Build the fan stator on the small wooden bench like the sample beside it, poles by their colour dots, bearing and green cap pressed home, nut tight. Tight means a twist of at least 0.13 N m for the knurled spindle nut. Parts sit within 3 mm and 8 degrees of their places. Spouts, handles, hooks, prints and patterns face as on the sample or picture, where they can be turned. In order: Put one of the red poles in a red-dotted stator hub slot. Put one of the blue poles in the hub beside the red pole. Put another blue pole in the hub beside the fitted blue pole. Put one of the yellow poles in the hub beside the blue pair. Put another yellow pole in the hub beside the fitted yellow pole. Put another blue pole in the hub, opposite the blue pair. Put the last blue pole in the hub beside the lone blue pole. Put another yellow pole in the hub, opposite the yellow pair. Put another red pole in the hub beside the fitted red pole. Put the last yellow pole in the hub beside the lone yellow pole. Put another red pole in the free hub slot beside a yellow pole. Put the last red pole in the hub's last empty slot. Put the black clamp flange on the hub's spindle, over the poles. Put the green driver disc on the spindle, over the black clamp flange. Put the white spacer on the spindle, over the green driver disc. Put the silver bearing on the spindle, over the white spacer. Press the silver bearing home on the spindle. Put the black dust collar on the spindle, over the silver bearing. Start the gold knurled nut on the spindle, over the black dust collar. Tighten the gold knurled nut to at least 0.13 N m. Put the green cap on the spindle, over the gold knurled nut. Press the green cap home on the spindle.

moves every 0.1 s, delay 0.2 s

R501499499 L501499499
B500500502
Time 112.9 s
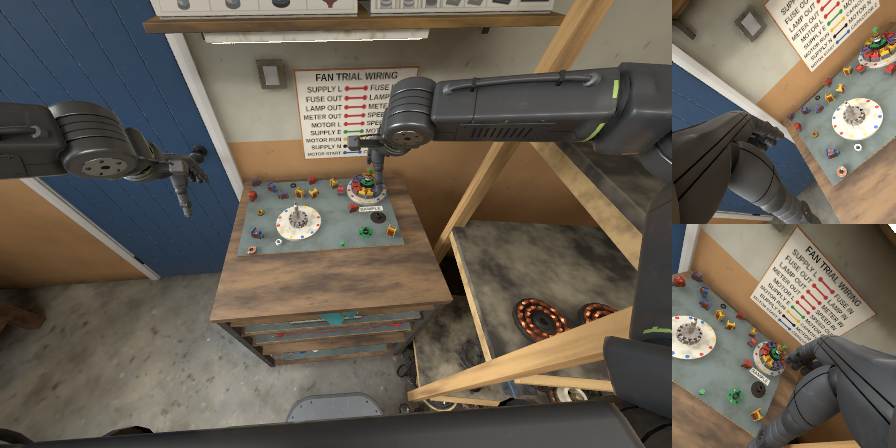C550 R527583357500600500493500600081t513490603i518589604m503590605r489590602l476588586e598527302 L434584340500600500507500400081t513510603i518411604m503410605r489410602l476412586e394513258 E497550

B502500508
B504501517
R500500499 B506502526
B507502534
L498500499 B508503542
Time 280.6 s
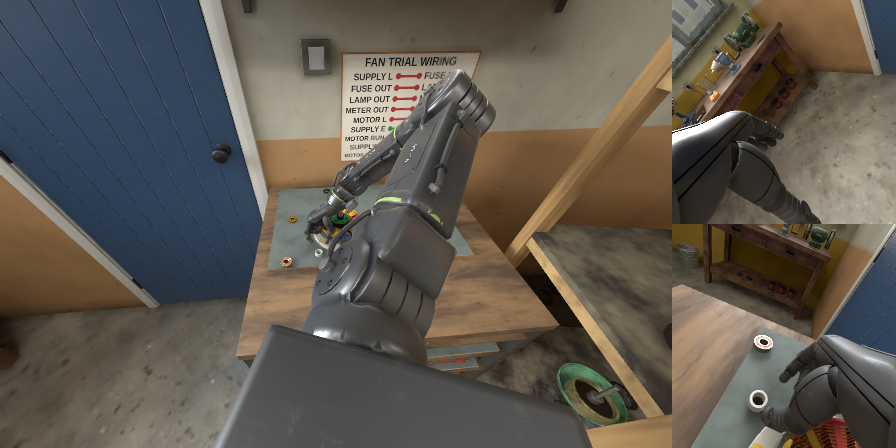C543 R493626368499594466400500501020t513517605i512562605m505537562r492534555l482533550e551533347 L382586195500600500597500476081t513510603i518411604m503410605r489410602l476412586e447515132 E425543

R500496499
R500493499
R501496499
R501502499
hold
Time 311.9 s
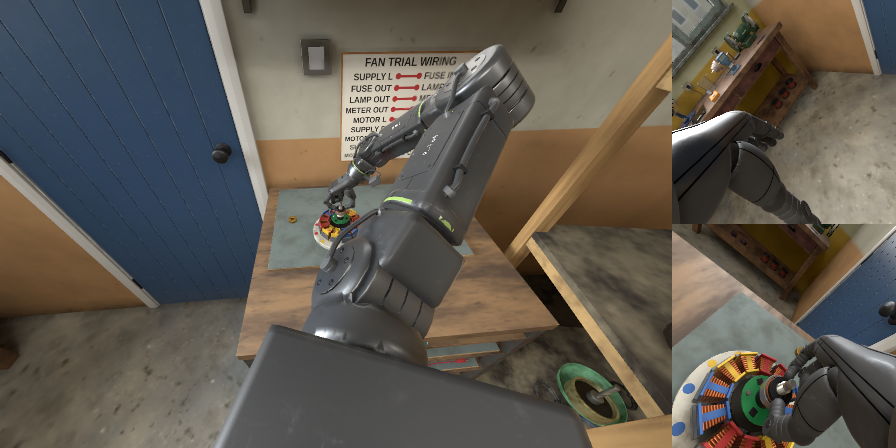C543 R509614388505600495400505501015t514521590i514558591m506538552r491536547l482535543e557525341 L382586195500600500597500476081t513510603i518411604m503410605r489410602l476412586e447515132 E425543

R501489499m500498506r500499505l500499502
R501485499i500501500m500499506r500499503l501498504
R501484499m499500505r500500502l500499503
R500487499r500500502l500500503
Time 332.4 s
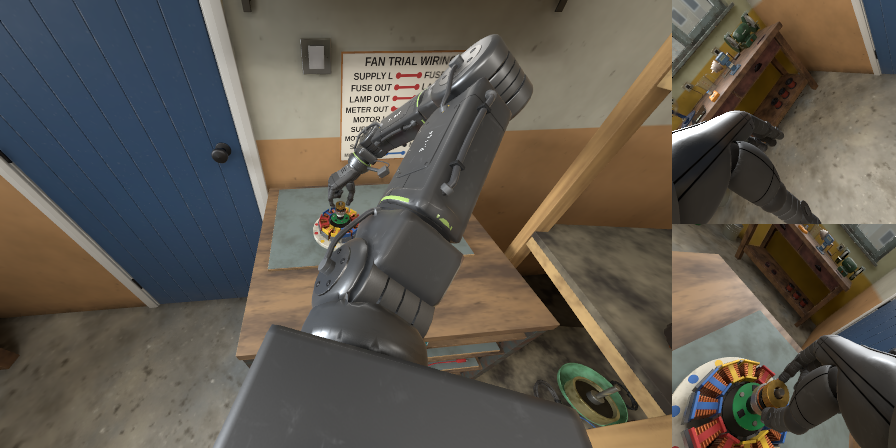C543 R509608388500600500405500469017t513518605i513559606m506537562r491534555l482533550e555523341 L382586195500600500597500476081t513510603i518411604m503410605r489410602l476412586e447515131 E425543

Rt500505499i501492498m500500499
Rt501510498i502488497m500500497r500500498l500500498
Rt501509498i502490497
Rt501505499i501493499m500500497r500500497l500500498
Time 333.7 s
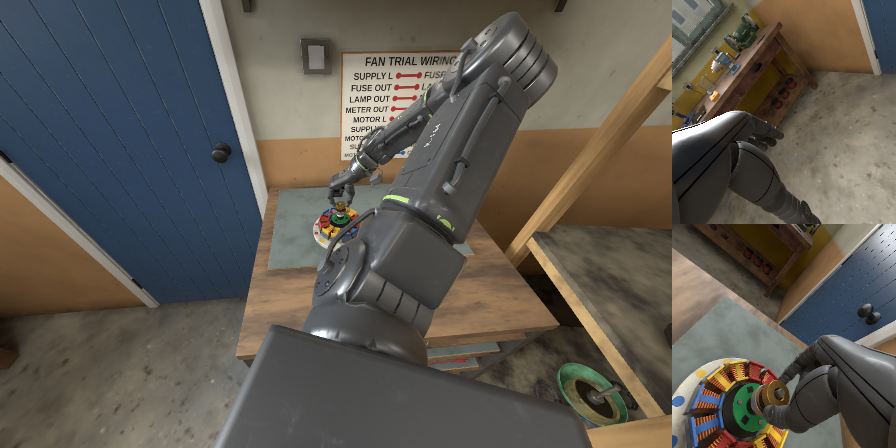C543 R508608388500600500402500519014t512520605i513556606m506537557r492535551l482534546e556516336 L382586195500600500597500476081t513510603i518411604m503410605r489410602l476412586e447515132 E425543

R502499498501568500500t503512498m500500498r500501498l500501498e473476497
R502499498500568500500
R502498498500568500500i502488497m500501499
R502498498500567499500
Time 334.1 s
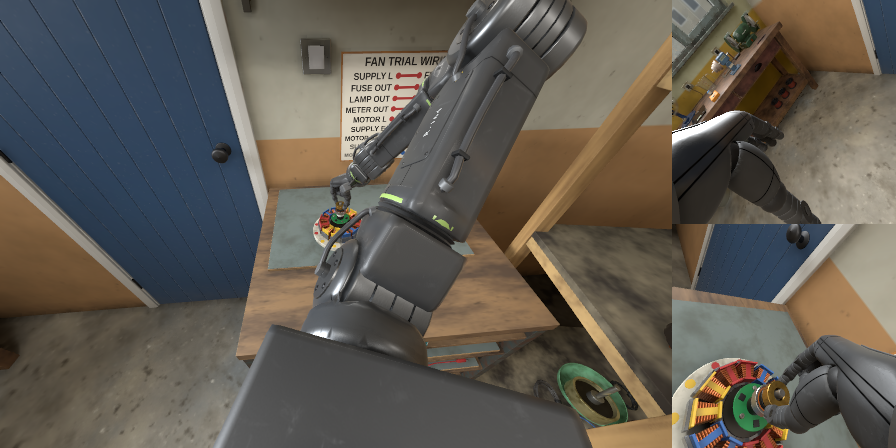C543 R508608388500600500442500581014t512521604i512556606m506537554r492536548l482535544e552508331 L382586195500600500597500476081t513510603i518411604m503410605r489410602l476412586e447515132 E425543

R502499498500567499500e454494516
R501499498500567499500
R501499497500567499500
R501499497500567499500
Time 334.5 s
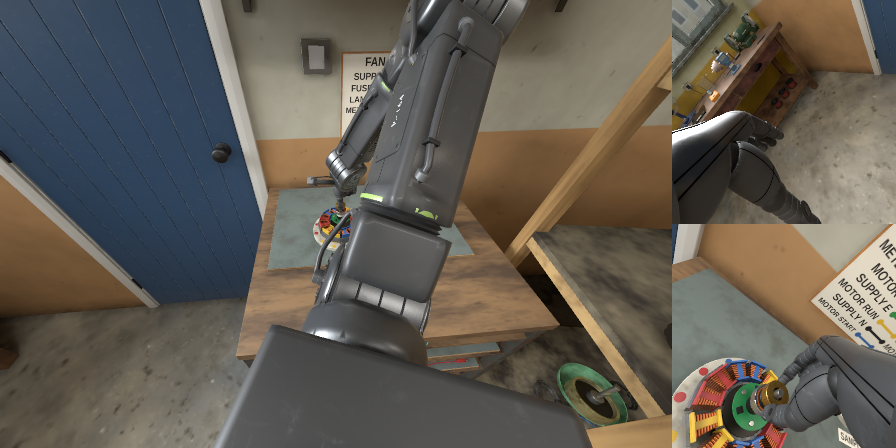C543 R509608388500600500513500599014t513520605i513556606m506538553r492536547l481535543e537502335 L382586195500600500597500476081t513510603i518411604m503410605r489410602l476412586e447515132 E425543

R501499497500567500500
R501499497500568500500e479522521
R501499497500568500500e467516517
R501498497499566500500e453510512
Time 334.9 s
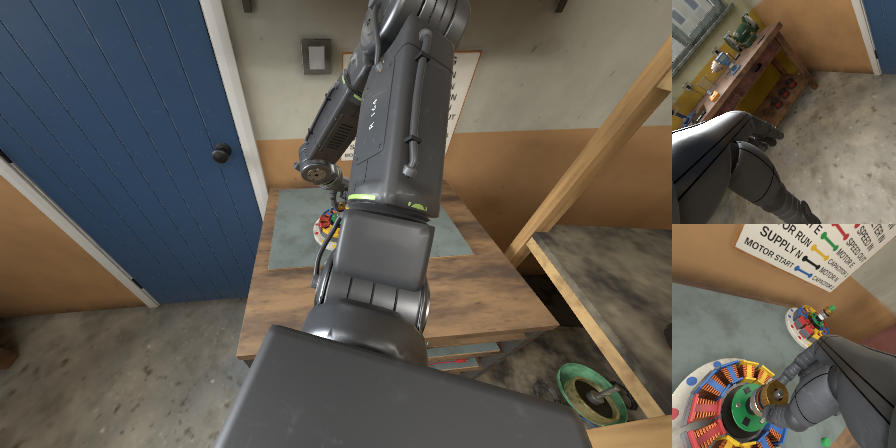C543 R509608388500600500577500563014t513520605i513556606m506538553r492536547l481535543e528507341 L382586195500600500597500476081t513510603i518411604m503410605r489410602l476412586e447515131 E425543

R500498497499559500500e451507507
R499498498500548500500t501509498i501493498
R500499498500532500500t500503499i500498499e479509505
Rt500499500i500501500
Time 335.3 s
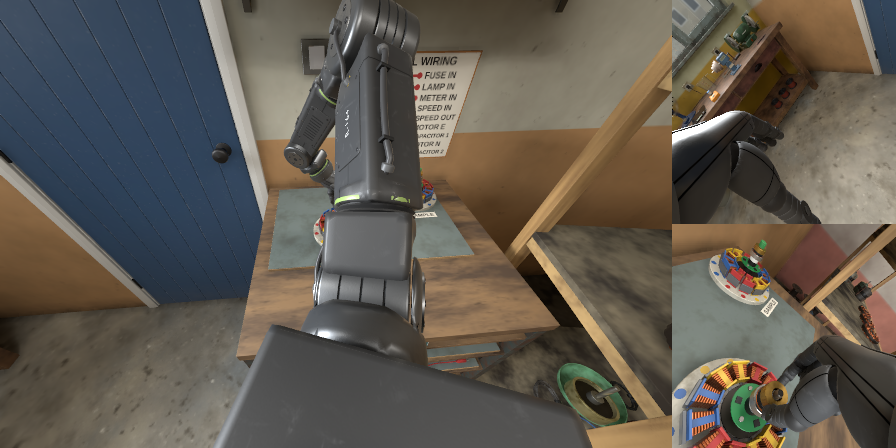C543 R509608387500600500600500494014t513519605i513555606m506538553r492536547l481535543e516511345 L382586194500600500597500476081t513510603i518411604m503410605r489410602l476412586e447515131 E425543

R501499499500495500500t500498500e490496497
R501499499501476500500t500498500i500502500
R500499499501457500500t500498500i500502500
R501499498500444500500t500495500i500506500m500500501r500499501l500500501e512480485
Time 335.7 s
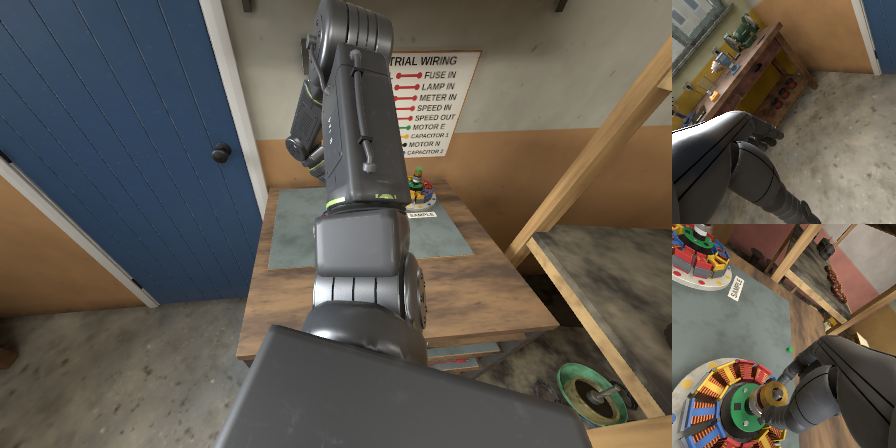C543 R509608387500600499595500469017t513518605i513557606m506538553r492536547l481535543e510512346 L382586194500600500597500476081t513510603i518411604m503410605r489410602l476412586e447515131 E425543

R501499499499437500500t500497500m500499504r500500503l500500502e532482487
R501499499499434501500t500499500m500498506r500499504l500499503e548487489
R500499499499433501500m499499506r500499502l501498505e556492489
R499500499500432501500t500501500m499500505r500498504
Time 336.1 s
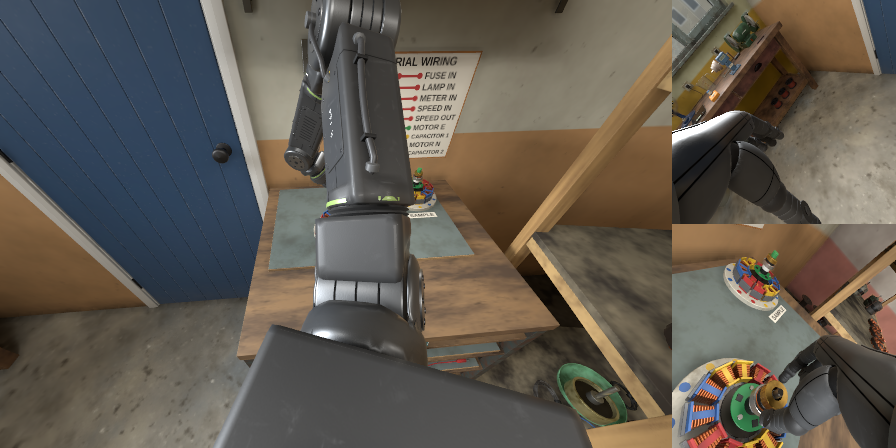C543 R510608388501600500597499522023t513514605i513562606m506538555r492536549l481535544e513506342 L382586195500600500597500476081t513510603i518411604m503410605r489410602l476412586e448515132 E425543

R498500499501432501500r500499504l500500502
R498500499501432500500l500500501
R499499498500432500500r500500502l500500501
R500499498500432500500
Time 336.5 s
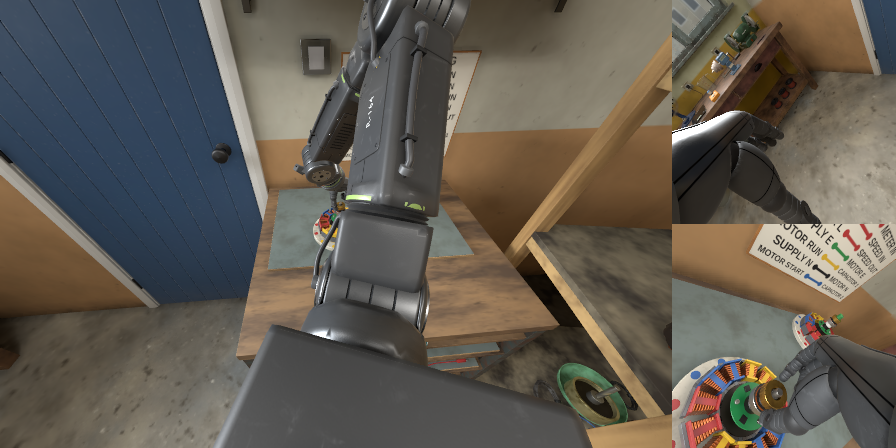C543 R509608388500600500556500583023t513515605i513563606m505537561r492534553l482533549e528503338 L382586195500600500597500476081t513510603i518411604m503410605r489410602l476412586e447515132 E425543

R502499498500432500500
R502500499500433500500
R503500500500433500500
R502500500500433500500
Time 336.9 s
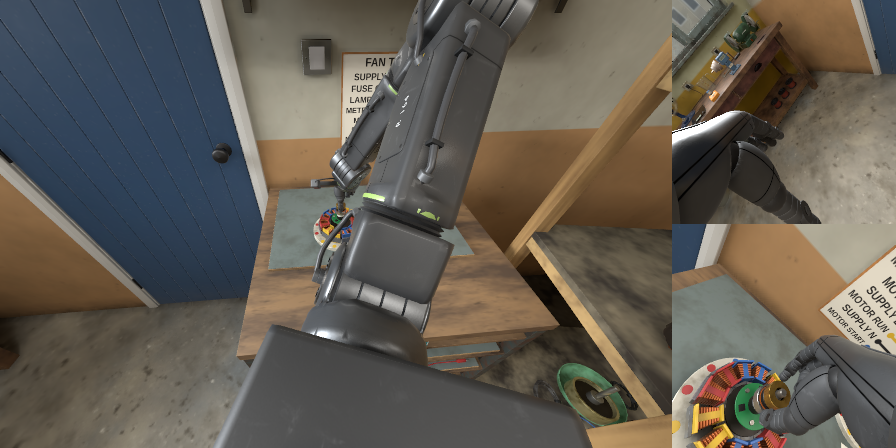C543 R508608388500600500483500599023t513515605i513564606m505537562r492534555l482533550e543503333 L382586195500600500597500476081t513510603i518411604m503410605r489410602l476412586e447515132 E425543

R502500499500432500500
R502500499500432500500
R502499499500432500500
R502499499500434500500
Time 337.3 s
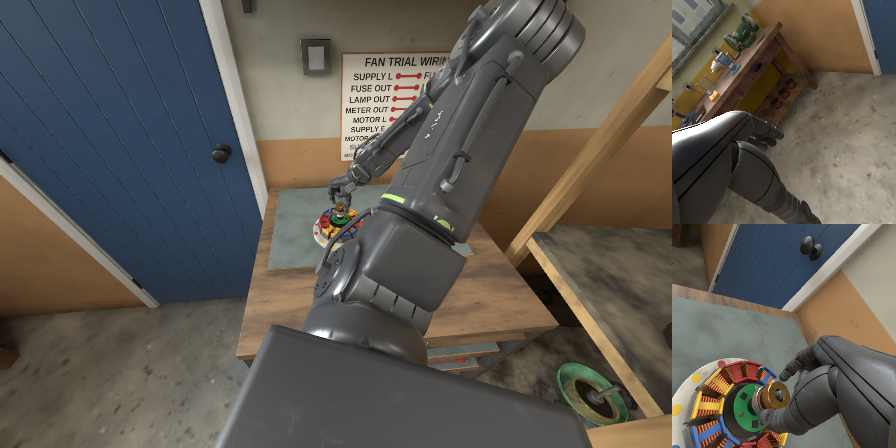C543 R508608388500600500420500560023t513515605i513564606m505537562r492534555l482533550e555511332 L382586195500600500597500476081t513510603i518411604m503410605r489410602l476412586e447515132 E425543

R502499499499441500500e496531523
R501499499499452500500t499504500i499496500
R501499499499468500500t499506500i499494500
R501499498500482500500t500507500i500493500
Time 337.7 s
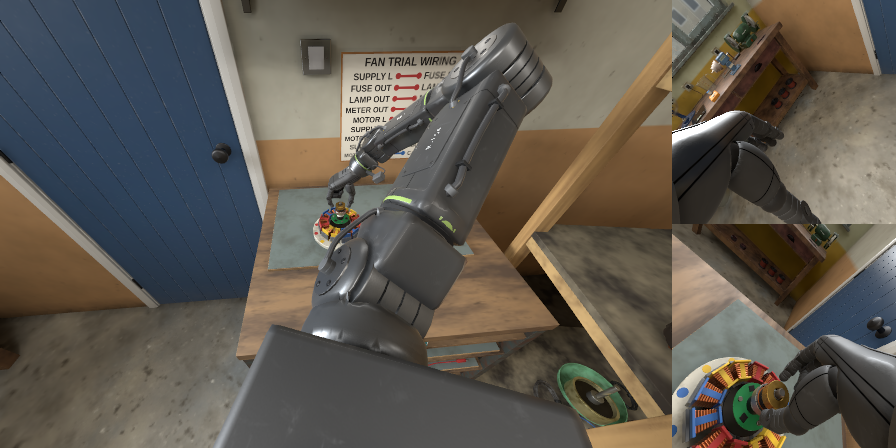C543 R509608388500600501401500490023t513515605i513564606m505537562r492534555l482533550e556521339 L382586195500600500597500476081t513510603i518411604m503410605r489410602l476412586e447515132 E425543

Rt500506499i500493499
Rt500502499i500496499
Rt500507498i501492498r500500499
Rt501511497i502488497m500500497r500500497l501500498
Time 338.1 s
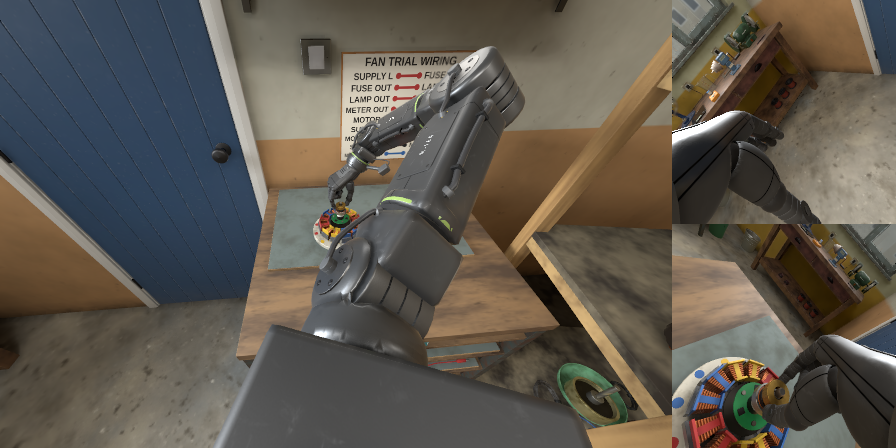C543 R509608387500600500408500462015t513520605i512558606m505537562r492534555l482533550e555526342 L382586195500600500597500476081t513510603i518411604m503410605r489410602l476412586e447515132 E425543

Rt501512497
hold
Rm500500497r500500498l500500498
Rr500500498
R500498498m500500497r500500498l500500498
hold
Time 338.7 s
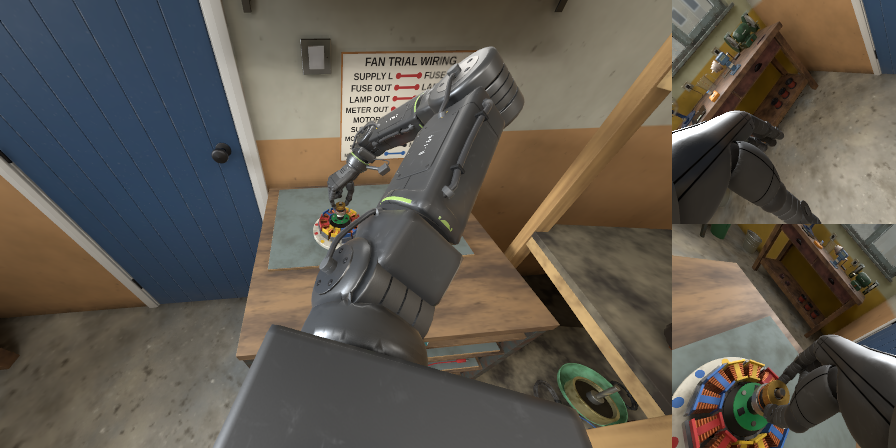C543 R509608387500600500408500462013t512521604i513557605m505537558r492534552l482533547e555526342 L382586195500600500597500476081t513510603i518411604m503410605r489410602l476412586e447515132 E425543

Rm500500498r500500498l500501498
hold
Rm500500498r500501498l500501498
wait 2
R501498498500512500500t502511497m500501499r499501499
R501498498500526500500
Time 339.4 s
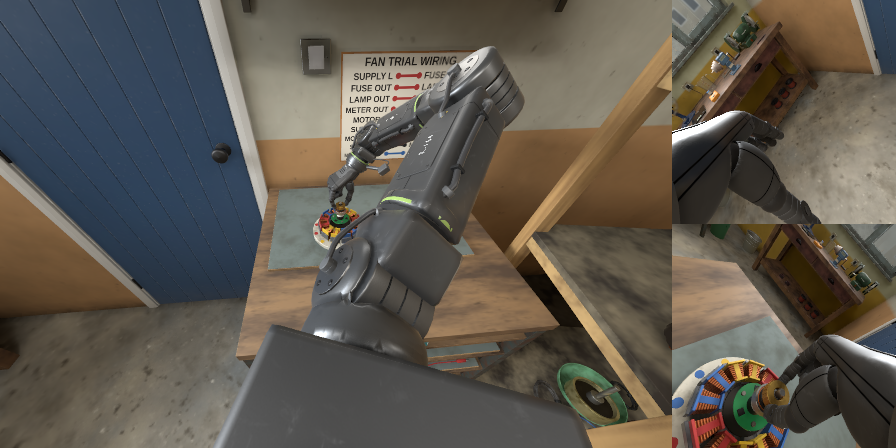C543 R509608387500600500408500462013t512521604i513557605m505537554r492534548l482535543e555526342 L382586195500600500597500476081t513510603i518411604m503410605r489410602l476412586e447515131 E425543

R501498498500544500500
R501498498500556500500
R501498498500564500500
R501498498500567500500
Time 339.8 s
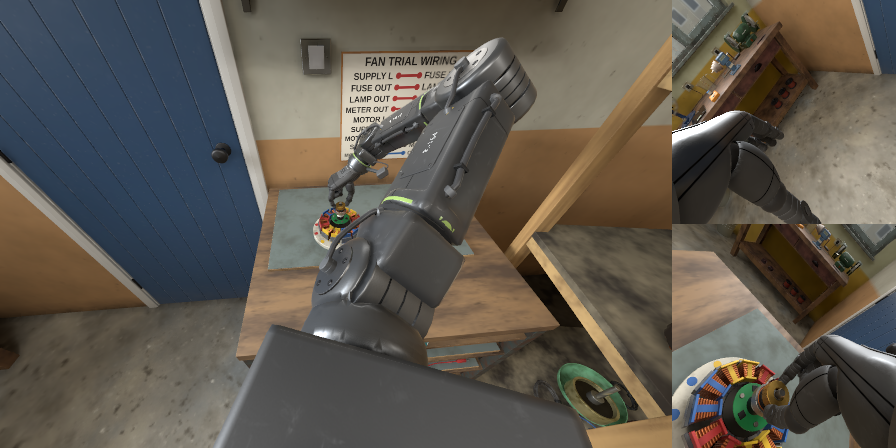C543 R508608387500600500401500483014t512520604i513556605m505538553r491535547l482535543e556522339 L382586194500600500597500476081t513510603i518411604m503410605r489410602l476412586e447515131 E425543

R501498498501568500500
R502498498501568500500
R502498498501568500500t503513497r500501499
R502498498501569500500e458475503
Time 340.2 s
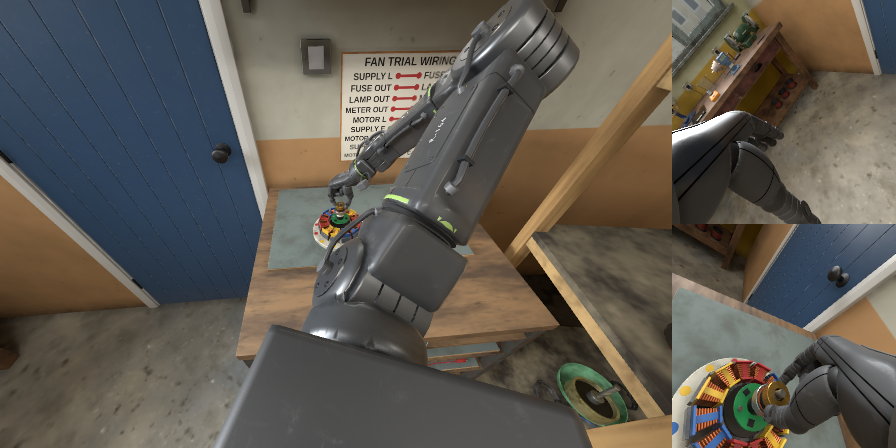C543 R508608388500600499415500552014t512520604i513556605m505538553r491535547l482535543e555512332 L382586195500600500597500476081t513510603i518411604m503410605r489410602l476412586e447515132 E425543

R502498497500569500500
R502498497500568499500
R501498498501568499500e453493515
R501498497501568499500e465504518
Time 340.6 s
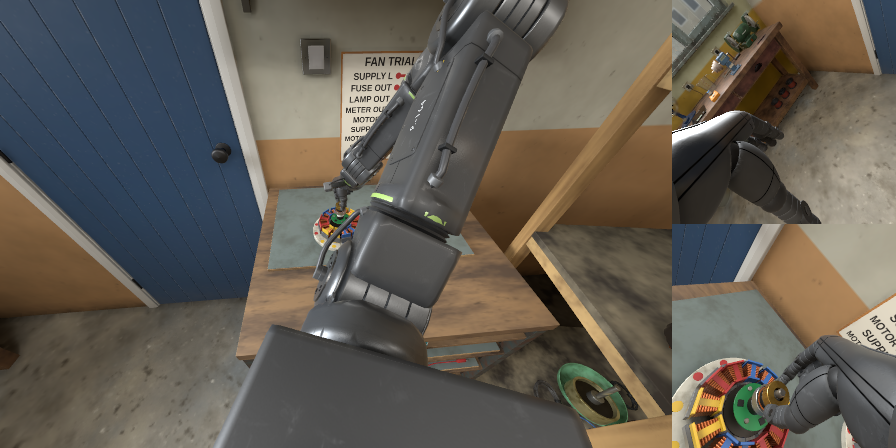C543 R508608388499600500475500597014t512521604i513557605m505538553r491536547l482535543e544504332 L382586195500600500597500476081t513510603i518411604m503410605r489410602l476412586e447515132 E425543

R501498497500568499500t502511498
R502498497499568500500
R501498497499568500500
R500498497500568500500e476520522
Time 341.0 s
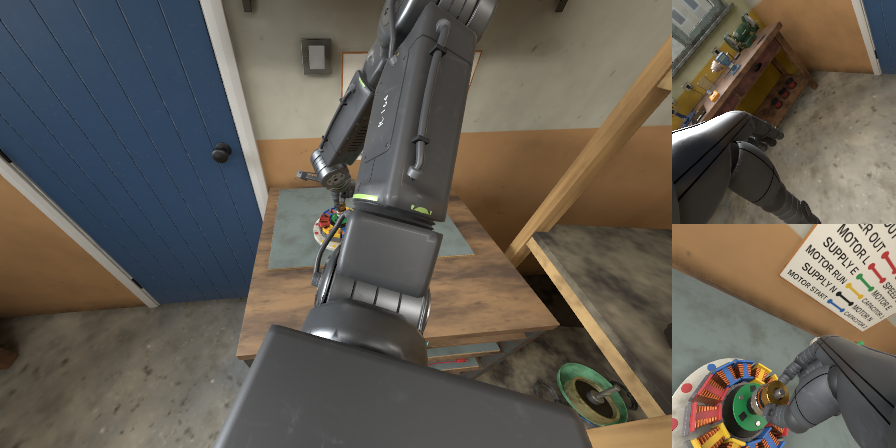C543 R509608388500600501548499588014t513521604i513557606m505538553r491536547l482535543e532504338 L382586195500600500597500476081t513510603i518411604m503410605r489410602l476412586e447515132 E425543

R500498497500568499500e466516518
R501498497499567499500e455510512
R500498497499559500500e454508508
R500498498500549500500t500509498i500493498e462508505
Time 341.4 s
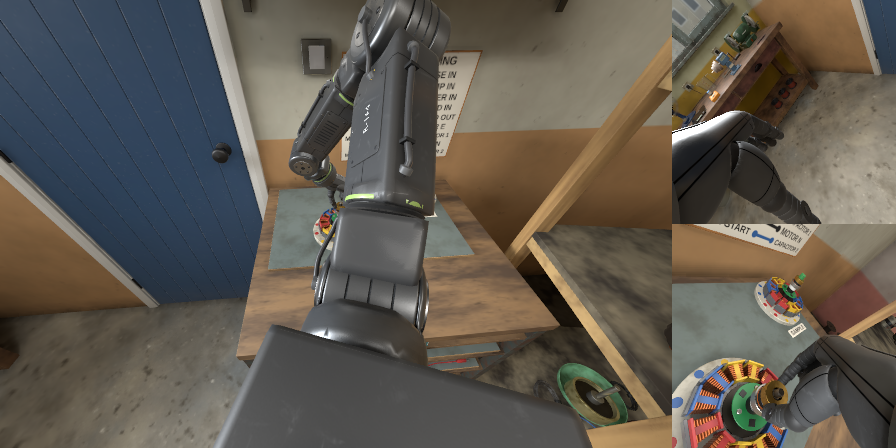C543 R509608387500600500595500530014t514520605i513556605m505538553r491536547l482535543e524510344 L382586194500600500597500476081t513510603i518411604m503410605r489410602l476412586e447515131 E425543

R500498498501533500500t500503499i500498499
R500499498501516500500t500499500i500501500
R501498498500495501500t500499500i501501500
R501499499500476501500t500499500i500502500e495489493
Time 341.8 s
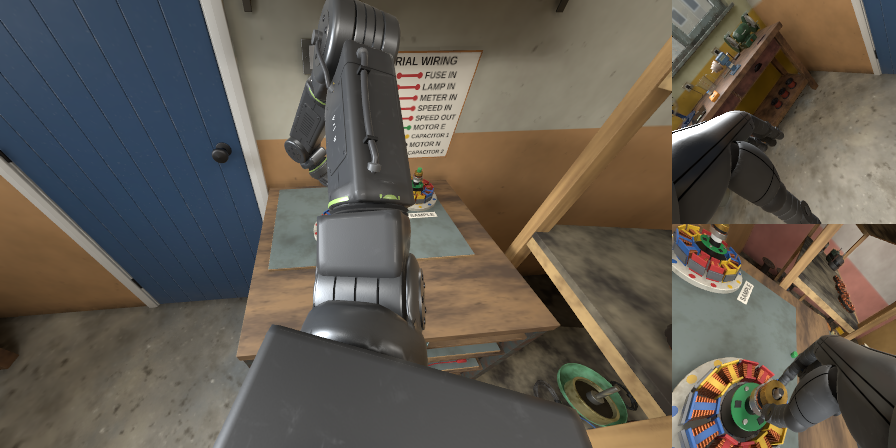C543 R509608387501600500596499472015t514520605i512557605m505538553r491536547l482535543e512512346 L382586194500600500597500476081t513510603i518411604m503410605r489410602l476412586e448515131 E425543

R501499499500457500500t500498500i500502500
R501499499500444500500t499495500i500505500m500500501r500499501l500500501e504478484
R500499498500436500500t499497500m500499505l500499503e528482486
R500499498499433500500t499499500m500498506r500499505e548487488
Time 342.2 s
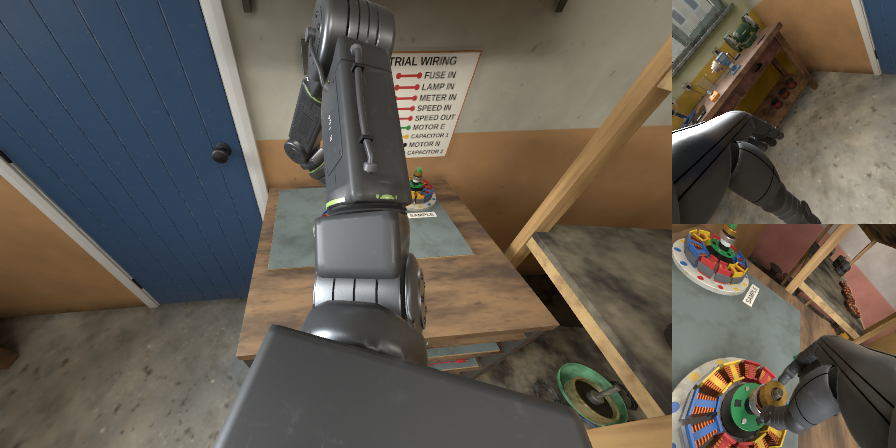C543 R509608387500600500599500488018t514517605i513559605m505538553r491536547l482535543e510510345 L382586194500600500597500476081t513510603i518411604m503410605r489410602l476412586e447515131 E425543

R500499499500432501500m500499506r500499504l501499504e555492489
R499500500500432501500m500500505l501499503
R499500500501432501500r500500502l501499503
R498500499500432500500
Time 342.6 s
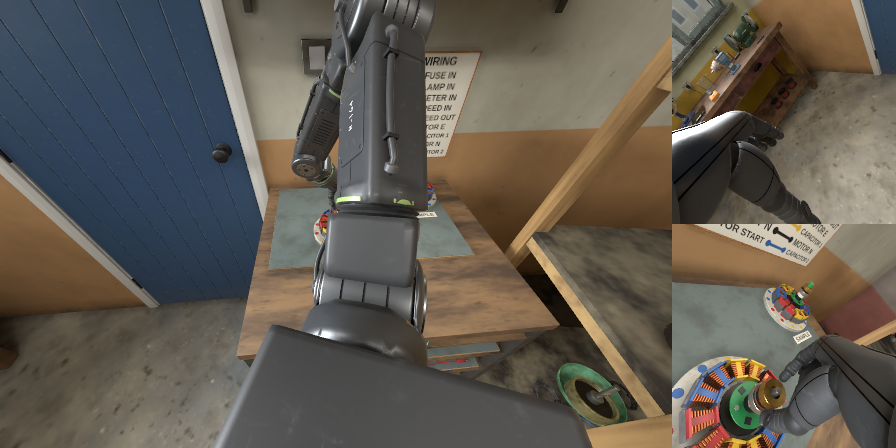C543 R509608387501600499582500557022t513515605i513563605m505536559r491534551l482534546e522505341 L382586195500600500597500476081t513510603i518411604m503410605r489410602l476412586e447515132 E425543

R499499498500432500500r500500502
R500499498500432500500l500500501
R502499498500432500500r500500502
R502500499500432500500
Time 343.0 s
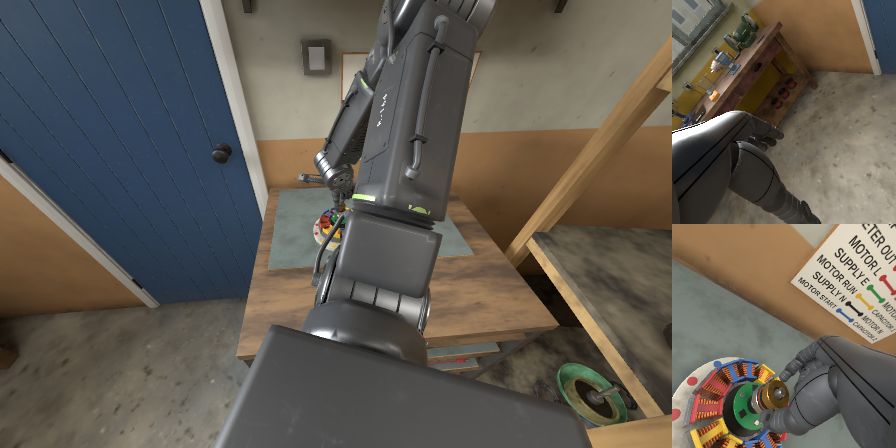C543 R508608388500600500520500598022t513515605i513563605m505536562r492534553l482533549e534502336 L382586195500600500597500476081t513510603i518411604m503410605r489410602l476412586e447515132 E425543

R502500499500432500500
R502500499500432500500
R502500499500432500500
R502499499500432500500
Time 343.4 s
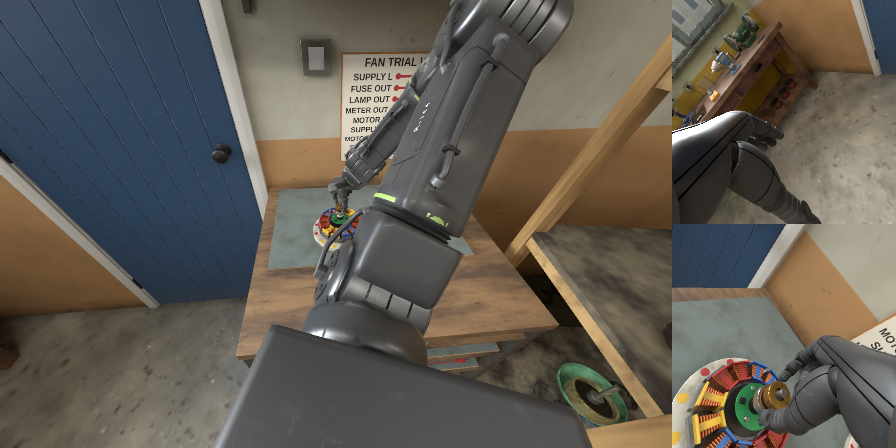C543 R508608387500600500446500584022t513515605i513563605m505536562r492534555l482533550e550507332 L382586195500600500597500476081t513510603i518411604m503410605r489410602l476412586e447515132 E425543

R502499499500432500500
R502499499500433500500e502536523
R502499499499440500500
R502499499499451500500t500504500i500497500
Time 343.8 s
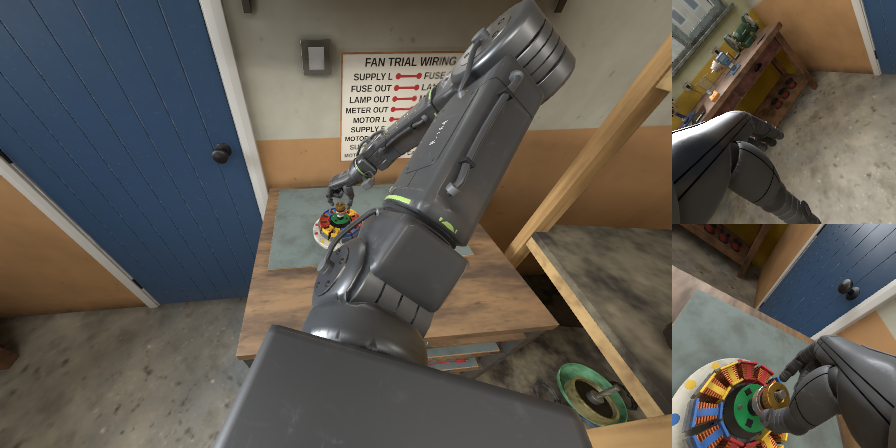C543 R508608387500600500403500524022t513515605i513563605m505536562r492534555l482533550e557516335 L382586195500600500597500476081t513510603i518411604m503410605r489410602l476412586e447515132 E425543

R501499499499467500500t500506500i500495500
Rt500506500i500495500
R500499498500493500500t500506500i500495500m500500501
Rt499501500i499495500
